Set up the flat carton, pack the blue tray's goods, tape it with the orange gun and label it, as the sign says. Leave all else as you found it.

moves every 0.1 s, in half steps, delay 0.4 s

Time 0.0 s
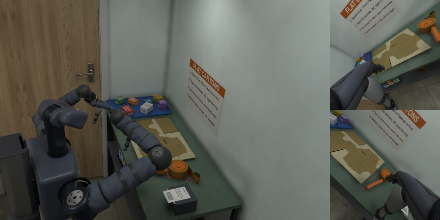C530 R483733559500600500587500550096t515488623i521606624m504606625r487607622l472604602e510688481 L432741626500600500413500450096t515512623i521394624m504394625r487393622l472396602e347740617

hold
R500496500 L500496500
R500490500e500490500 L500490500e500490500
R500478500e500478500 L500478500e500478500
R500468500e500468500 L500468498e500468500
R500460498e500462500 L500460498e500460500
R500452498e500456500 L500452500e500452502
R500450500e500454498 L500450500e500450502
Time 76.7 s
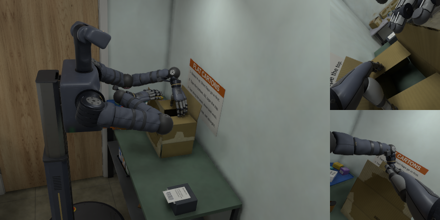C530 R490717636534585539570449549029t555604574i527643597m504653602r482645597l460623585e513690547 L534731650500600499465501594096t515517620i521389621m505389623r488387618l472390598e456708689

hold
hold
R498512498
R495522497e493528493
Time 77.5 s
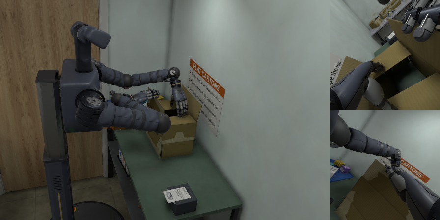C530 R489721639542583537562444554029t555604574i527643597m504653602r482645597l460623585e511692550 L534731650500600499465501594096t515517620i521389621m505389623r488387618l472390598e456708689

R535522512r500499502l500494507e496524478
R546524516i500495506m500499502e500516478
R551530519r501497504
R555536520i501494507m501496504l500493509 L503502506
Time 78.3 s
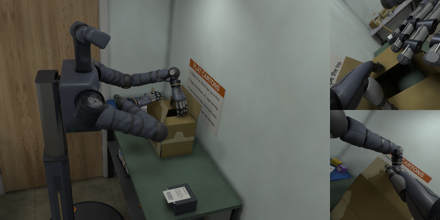C530 R496725642545581539560441554032t555604574i526647593m504656599r482647595l460626580e509701545 L534731650500600499465501594096t515517620i521389621m505389623r488387618l472390598e456708689

Rr500501499l501494506
Ri500495505r500502498l501496505 Lt500501500
hold
R502500500500500500500l500497503
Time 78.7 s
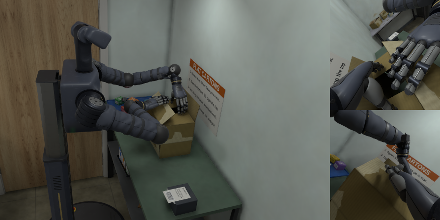C530 R505732645544582538561442554028t555604574i527643597m505652603r483643599l460622585e509702543 L534726651500600499465501594096t515517620i521389621m505388623r488387618l472390598e458706690

R500500500i500497504
Ri499498503l500497503
Ri499499501l500499501
Ri499499501l500499501
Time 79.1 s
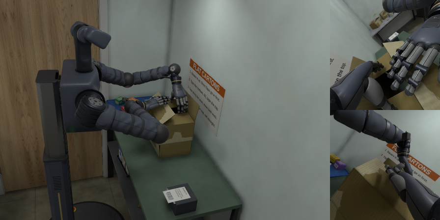C530 R505732645543582538561443554028t555604574i527641599m505653602r483645598l461621587e509701543 L534725651500600500465500594096t515518620i521388621m504388622r488387618l472390598e458705690

hold
R500506500499500504500i500501499l499500500 L500498500
R496508499497500507500 L498494498
R496510499497500507500i500501499l500500499
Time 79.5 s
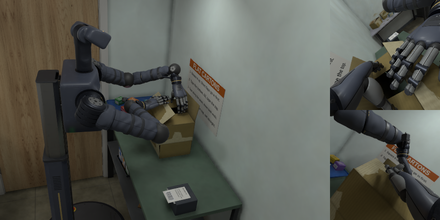C530 R505731645544581538561442554028t555604574i527641600m505653602r483645598l460620588e509701543 L534725651500600500465500594096t515519620i521388621m504388622r488387618l472390598e458705690

Rl501499501
R500506500i501499501
Rr499501499l501499502
Ri501498502l501498503 L500498500t500498501i500502501m500500501r500502501l500501501
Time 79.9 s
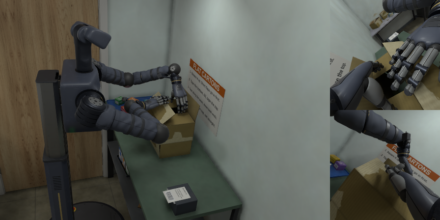C530 R505732645543582538561443555029t555604574i526643598m505653602r483645598l460622586e509701543 L534725650500600500465500594096t515519620i521388621m504388622r488387618l472390598e458705690

R498512498497500505500l500497504 L496470501500490500500t500489505i500510505m500509504r500510503l500508505
R493522495i501498503r500499501 L488432502500474500500t500487505i500511505m500511504r500512503l500510506
R491522496497500505500 L485412505500466500500t500488503i500512503m500512502r500511502l500511506
R493516497i501497504l500497503 L485412507500464500500t500491501i500510501r500507501l500506503
Rr500498501 L490430512500464500500i500505500m500505500r500506500
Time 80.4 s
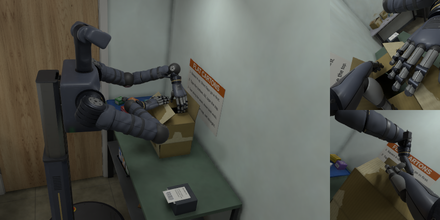C530 R505732645542583537562444555030t555604574i527644596m505653602r482646596l460624584e509701543 L534725650500600500465500594096t515518620i521388621m504388622r488387618l472390599e458705690

Ri501496504r500499500l501497504 L498450519500464500500t500499500i500503500m500505500
R506516501497500505500l501496505 L501470526500464500500t500499500
R513528504493500507500l501495505 L504482530500464500500t500496500i500502500m500501500l500501501
R515538503492500510500l500497504 L506490531500464500500t499500500i500501500m500501500l500499500
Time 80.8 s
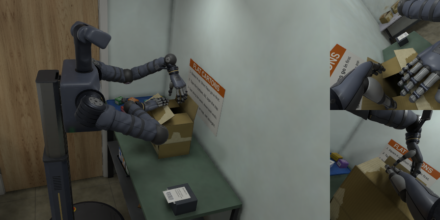C530 R504734644541584536563445556030t555604574i527645595m505653602r482645597l460624584e509703542 L531708651500600500445500584088t515504625i521402625m504400625r488400621l472402605e457700694

R513544504492500512500l500496504e498502500 L508494533500464500500t499500500i500499500l501502501
R511546502492500512500 L509498535500464500500t500501500i500499500l501501501
R506546501492500512500i500497504l501495504 L509500535500464500500
R502538500492500510500l501498502 L508500533500464500500
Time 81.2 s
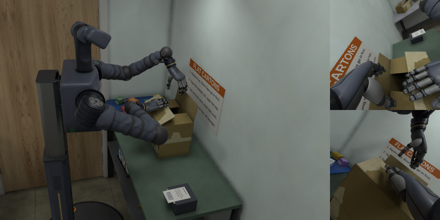C530 R505737645539585535564448557030t555604574i527644596m505653602r482644597l460623585e509703542 L531700656500600500425500566081t515501625i521405625m504405625r488404621l472403606e454697697

R500528498t499500500i500497503 L508498533500464500500
R500530498495500505500t499500501i500497503m499500500l501497503 L509500535500464500500
Rl500498502 L511502537500464502500
Rt499500502i500496504m499499501 L514502538500464502500
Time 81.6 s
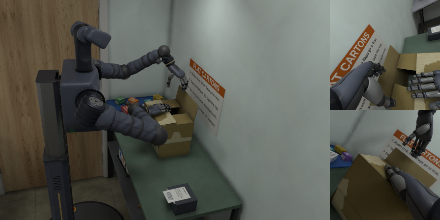C530 R507745645533589530567455559029t555604574i527643597m505653602r482644597l460621587e508704542 L533699664500600500410500543081t515501625i521405625m504405625r488404621l473405607e451696699

Rt500499502m500499502 L514500538500464500500
R504528497t501499502i501495505 L511506537500464500500
Rt501498502m501498503l502497503 L509514535500466500500
R504530497t501498503l502497504 L503534524500476500500
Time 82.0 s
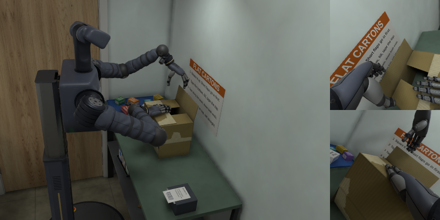C530 R507746645532590531567456559029t554605573i527644596m504654601r482644597l460622586e508705542 L534699671500600500401500517081t515501625i521405625m504405625r488404621l473406607e450695700

R506532497t499499503i501495506 L496552509500488500500
Rt496500503 L478544492
Rt498499503i502495506l502498503 L458520484502500498500
Rt499499503 L450508483501500496500
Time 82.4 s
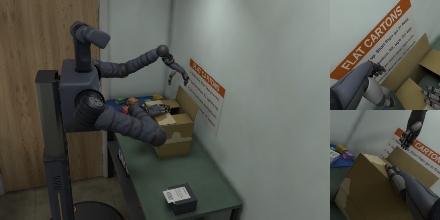C530 R506746645532590531568456559030t556604573i526644595m504655601r482644597l459622585e507705542 L535700678500600499400500490081t515501625i521405625m504405625r488404621l473406607e449695701

L454512484501500494500i500501500
Rt500498503m501498501l502498502 L461524487501500494500i500503501
Rt501498503 L465536488501500494500i500504501
Rt499498503m500499500 L469544490501502494500i500506501
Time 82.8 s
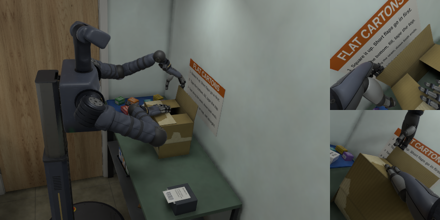C530 R506746645532590531568456559030t556604574i526644596m504654601r482644597l460623585e507705542 L530707677502600500401502485081t515501625i521404625m504405625r488404621l473406607e442699703

Rt497499503i501495506m500498502l501498502 L472550491501502494500i500508501
Rt498499503m500499501 L478550494501500496500i500509501
R508532498491500504500t497499503m500499501 L485548497499500496500m501503501
Rt497499503l501498502 L494540499i500509501
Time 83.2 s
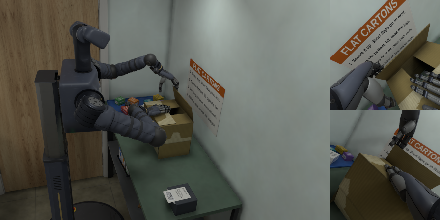C530 R506746645532589531567455559030t558603574i527644597m505653601r482644597l461622586e507705542 L521710674508600501402508484084t515501625i521400625m504403625r488404621l473406607e431701706

Rt497499503i500494506 L498526502m500502501
R506532501t497499503m499500501l500498502
Rt497499503i499495505
Rm499499502l499498503 Li501505502
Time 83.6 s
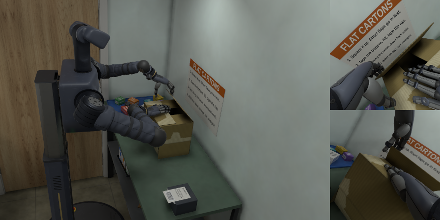C530 R506746645532589531567455558030t557603574i527644597m505653601r482644597l461622586e507706542 L516718671516599503402516485082t515501625i521403625m504404625r488404621l473405607e420702707

R504530499t497499503m499498503 L503518506500500500500
R502528500t498499503i499495505l499499502 L499528504502500491500
R498526498l499499501 L492538502503500485500m500499500
R495524497m500499501 L488542500503500483500
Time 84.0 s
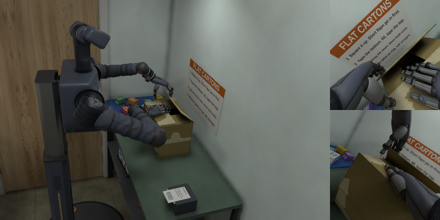C530 R506746645532589532567455559030t555604574i528643597m505654601r482644597l461622586e507705541 L515719671516599502403516485080t515501625i520406625m504406626r488404621l473405607e419702707

R495518497t498499503 L490536502501500485500i500503500
R498508498l500499501e503492507 L498526502i500502500
R500500500 L505526505500500502500e496500501
R500496500t499500501i500496505m500499501
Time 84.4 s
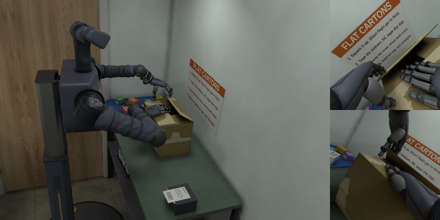C530 R506746645532589531567455559029t554604574i527643597m504654602r482644597l460623585e507705542 L514722671524597504404525485079t515501625i521407626m504406626r488404621l473405607e413702707

R484494493m500500499 L505526505i500503500
R452494483t501500499i500497503m500500499l500501498 L503526504501500504500i500502500
R439496479t502500498i500497503l500502497e491512506 L501528504500500508500
R465496488t502501498e497502507 L501532504497498517500
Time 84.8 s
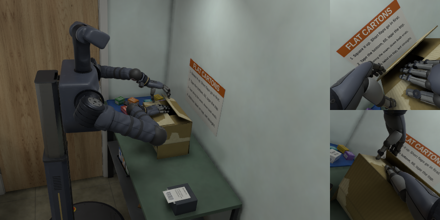C530 R504745644532590529568457560029t554603577i527642598m504653602r482644597l460621588e508704542 L512724670531595504406532486081t515502624i521406626m504405626r488404621l473405607e408701708

R494494499i501500500 L500534502497498525500i500503501
R505492503i500503497 L500534502497500527500m500501500
R516492507i500504496 L500534502495500527500t500506499m500501499
R538496515i500503496 L498534502495500527500t501508499i499500500
